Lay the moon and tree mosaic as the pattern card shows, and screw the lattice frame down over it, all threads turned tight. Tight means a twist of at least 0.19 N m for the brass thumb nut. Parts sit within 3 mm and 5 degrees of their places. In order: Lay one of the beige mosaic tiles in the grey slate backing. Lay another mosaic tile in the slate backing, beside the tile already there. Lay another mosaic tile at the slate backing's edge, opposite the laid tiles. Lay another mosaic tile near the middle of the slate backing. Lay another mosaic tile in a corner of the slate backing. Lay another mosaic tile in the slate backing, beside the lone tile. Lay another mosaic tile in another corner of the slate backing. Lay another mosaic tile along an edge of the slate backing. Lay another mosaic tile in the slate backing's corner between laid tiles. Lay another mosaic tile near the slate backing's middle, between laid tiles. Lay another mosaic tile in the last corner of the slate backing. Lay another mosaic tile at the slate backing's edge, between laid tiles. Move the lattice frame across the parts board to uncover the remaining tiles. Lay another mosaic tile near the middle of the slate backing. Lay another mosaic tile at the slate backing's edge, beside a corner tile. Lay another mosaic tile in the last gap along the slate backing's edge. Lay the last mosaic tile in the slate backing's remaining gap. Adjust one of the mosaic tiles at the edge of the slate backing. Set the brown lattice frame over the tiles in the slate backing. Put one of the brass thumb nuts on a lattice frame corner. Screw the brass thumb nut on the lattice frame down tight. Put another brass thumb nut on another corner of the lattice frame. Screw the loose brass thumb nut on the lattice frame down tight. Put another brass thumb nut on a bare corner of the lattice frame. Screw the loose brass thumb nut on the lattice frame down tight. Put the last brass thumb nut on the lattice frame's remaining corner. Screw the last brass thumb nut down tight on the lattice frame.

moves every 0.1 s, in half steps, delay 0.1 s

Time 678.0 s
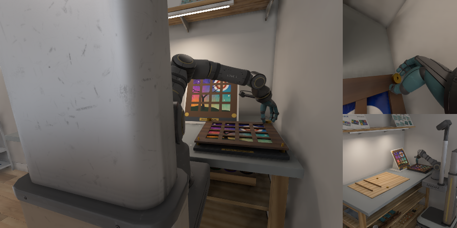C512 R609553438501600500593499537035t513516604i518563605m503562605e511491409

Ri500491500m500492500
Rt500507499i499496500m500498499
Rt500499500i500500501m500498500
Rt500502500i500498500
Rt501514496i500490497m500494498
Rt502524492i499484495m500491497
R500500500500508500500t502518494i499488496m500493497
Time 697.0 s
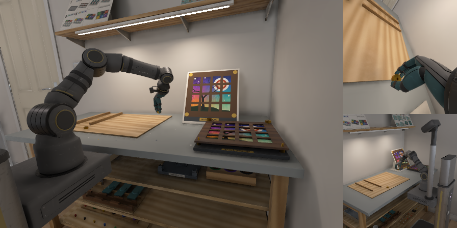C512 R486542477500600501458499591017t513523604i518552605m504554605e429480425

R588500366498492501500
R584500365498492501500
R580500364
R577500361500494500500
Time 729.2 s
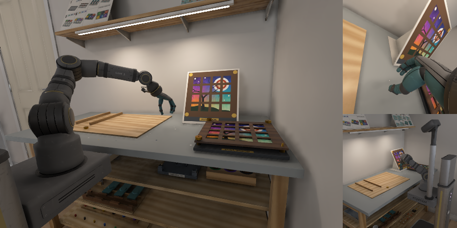C512 R485543483501600499585500552039t512513605i518565605m503565605e396482433

R376498606501450502500e462490481
R370500598502452501500e460494481
R366500590500454500500e462492481
R360500583500454500500e462494479
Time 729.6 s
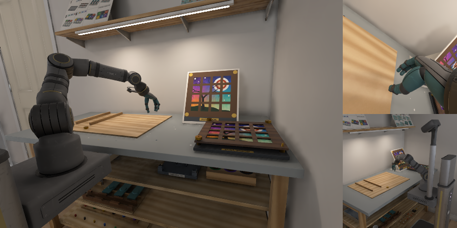C512 R465544498501600500569500572039t512513605i518565605m503565605e389481430

R356500575499456502500e462496479
R351500568499458502500e462498479
R350500559501460502500e462500479
R347500552501462502500
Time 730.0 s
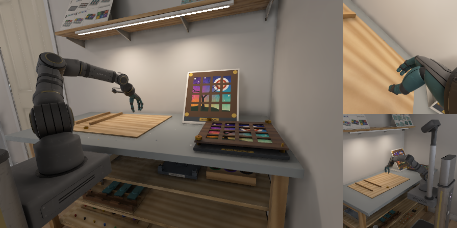C512 R436544512501600500545500589039t512513605i518565605m503565605e382481427

R345500543502464501500
R342498534500466500500
R340498525500466500500e457506476
R338500517499468502500e455508474
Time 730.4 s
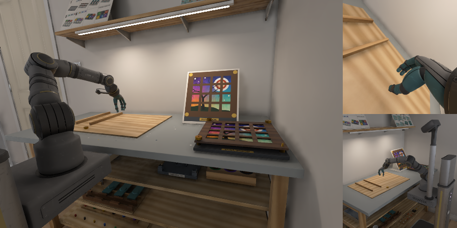C512 R411544518501600500528500596039t512513605i518565605m503565605e375481422

R338500510499470502500e455510474
R338500500499472502500e458510470
R339500492500472500500e459510466
R339500482500474500500e458512464
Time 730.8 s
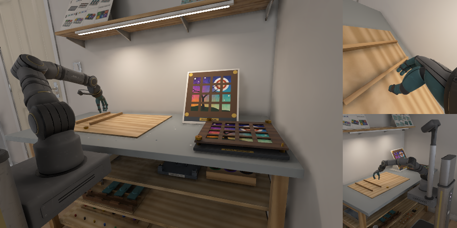C512 R382544519501600500510500599039t512513605i518565605m503565605e367483417

R341500474500476500500e458512462
R342498464499476502500e459514460
R346498457499478502500
R348500449499478502500
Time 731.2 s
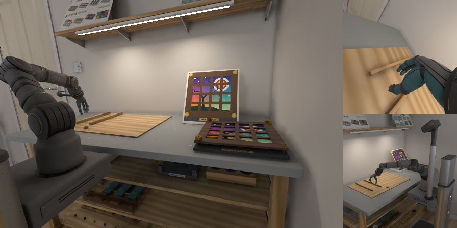C512 R354544514501600500496500600039t512513605i518565605m503565605e359486410

R353500444500480500500
R376500446499482502500
R409500455500486500500
R447498473
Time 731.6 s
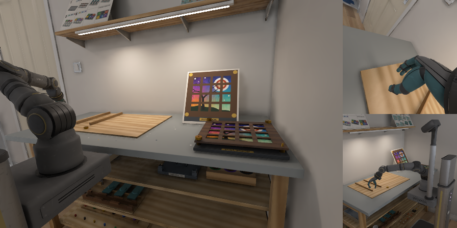C512 R331544505501600500485500599039t512513605i518565605m503565605e354488403

hold
hold
hold
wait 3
R504498501
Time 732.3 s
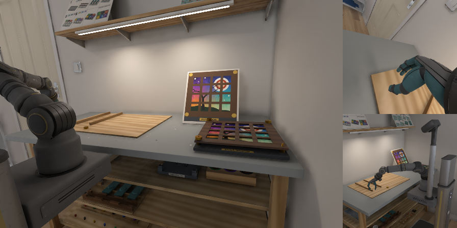C512 R328544504501600500483500599039t512513605i518565605m503565605e354488402

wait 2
B500497500
B500487500
R504498499 B500473500
B500459500
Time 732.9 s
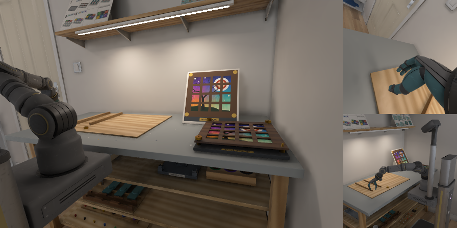C512 R332544502501600500483500599039t512513605i518565605m503565605e359488400

B501448500
B501440500
B501436501
B500437501
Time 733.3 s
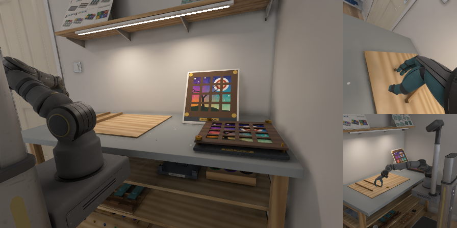C512 R355544493501600500483500599039t512513605i518565605m503565605e380488392

B500441500
B500448500
B500459500
B500472500
